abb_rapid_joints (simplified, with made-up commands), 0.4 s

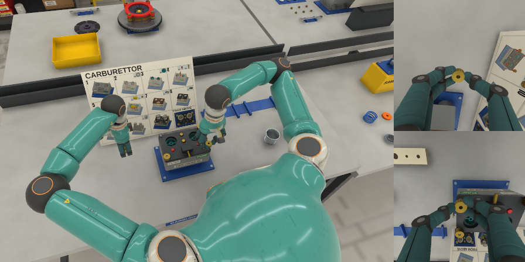R joints 105 59 -56 132 -76 100 -155, 339 -106 152, 1 -1 -100, 27 96 -1, 12, tips 0 -15 145, 12 14 146, -12 15 146. L joints 105 56 -73 94 -87 90 46, 531 135 83, 0 1 -100, 96 -27 0, 13, tips 0 16 145, 12 -15 146, -12 -14 147. Torso joints 414. Base. Camera -35 287 932, 45 -40 -80, -60 -80 6
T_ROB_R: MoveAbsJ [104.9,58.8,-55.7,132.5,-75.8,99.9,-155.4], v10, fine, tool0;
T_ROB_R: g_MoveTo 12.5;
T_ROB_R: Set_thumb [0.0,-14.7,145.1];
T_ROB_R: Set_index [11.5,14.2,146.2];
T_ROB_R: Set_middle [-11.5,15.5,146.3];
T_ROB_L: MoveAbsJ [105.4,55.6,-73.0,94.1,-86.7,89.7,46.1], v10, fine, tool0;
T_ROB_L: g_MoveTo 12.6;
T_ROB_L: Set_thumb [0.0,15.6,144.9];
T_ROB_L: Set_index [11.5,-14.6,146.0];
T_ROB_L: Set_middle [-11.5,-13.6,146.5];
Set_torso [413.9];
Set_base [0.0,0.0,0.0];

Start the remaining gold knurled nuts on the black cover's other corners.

T_ROB_R: MoveAbsJ [105.0,58.8,-55.7,132.5,-75.7,99.9,-155.4], v10, fine, tool0;
T_ROB_R: g_MoveTo 0.3;
T_ROB_R: Set_thumb [0.0,-1.0,139.3];
T_ROB_R: Set_index [11.5,2.5,141.8];
T_ROB_R: Set_middle [-11.5,4.7,142.5];
T_ROB_L: MoveAbsJ [112.6,51.5,-73.1,93.7,-81.8,93.5,90.6], v200, fine, tool0;
T_ROB_L: g_MoveTo 0.0;
T_ROB_L: Set_thumb [0.0,1.8,139.0];
T_ROB_L: Set_index [11.5,-3.6,142.0];
T_ROB_L: Set_middle [-11.5,-2.6,142.5];
Set_base [0.1,0.0,0.0];
